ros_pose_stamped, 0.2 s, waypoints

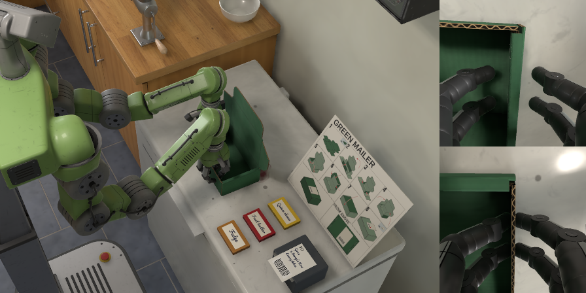R 498 -114 42, 1 -1 -100, -100 0 -1, 0, tips 19 -6 146, 18 8 146, -18 7 146, -18 -7 146. L 566 36 47, 0 0 -100, 1 100 0, 37, tips 19 27 147, 18 -26 146, -18 -26 146, -18 27 146. Base. Camera -55 -1093 1623, 31 53 -79, 88 -48 2
right_pose: {position: {x: 0.4979, y: -0.1139, z: 0.0418}, orientation: {x: 0.705, y: -0.709, z: 0.008, w: 0.002}}
right_gripper: {position: 0.0000}
right_thumb: {thumb_x: 0.0186, thumb_y: -0.0057, thumb_z: 0.1457}
right_index: {index_x: 0.0184, index_y: 0.0077, index_z: 0.1459}
right_middle: {middle_x: -0.0184, middle_y: 0.0066, middle_z: 0.1458}
right_ring: {ring_x: -0.0184, ring_y: -0.0067, ring_z: 0.1457}
left_pose: {position: {x: 0.5664, y: 0.0360, z: 0.0466}, orientation: {x: 0.006, y: 1.000, z: 0.000, w: 0.001}}
left_gripper: {position: 0.0366}
left_thumb: {thumb_x: 0.0185, thumb_y: 0.0266, thumb_z: 0.1468}
left_index: {index_x: 0.0184, index_y: -0.0261, index_z: 0.1462}
left_middle: {middle_x: -0.0184, middle_y: -0.0262, middle_z: 0.1461}
left_ring: {ring_x: -0.0184, ring_y: 0.0265, ring_z: 0.1464}
base: {forward: 0.0000, left: 0.0000, turn_left: 0.000}

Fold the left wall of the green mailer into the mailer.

right_pose: {position: {x: 0.4976, y: -0.1140, z: 0.0405}, orientation: {x: 0.704, y: -0.710, z: 0.005, w: 0.006}}
right_thumb: {thumb_x: 0.0189, thumb_y: -0.0061, thumb_z: 0.1455}
right_index: {index_x: 0.0184, index_y: 0.0087, index_z: 0.1459}
right_middle: {middle_x: -0.0184, middle_y: 0.0076, middle_z: 0.1458}
right_ring: {ring_x: -0.0184, ring_y: -0.0078, ring_z: 0.1457}
left_pose: {position: {x: 0.5706, y: 0.0381, z: 0.0777}, orientation: {x: 0.015, y: 1.000, z: 0.000, w: 0.000}}
left_gripper: {position: 0.0364}
left_thumb: {thumb_x: 0.0185, thumb_y: 0.0265, thumb_z: 0.1460}
left_index: {index_x: 0.0184, index_y: -0.0264, index_z: 0.1463}
left_middle: {middle_x: -0.0184, middle_y: -0.0265, middle_z: 0.1461}
left_ring: {ring_x: -0.0184, ring_y: 0.0259, ring_z: 0.1464}
base: {forward: 0.0001, left: 0.0000, turn_left: 0.000}
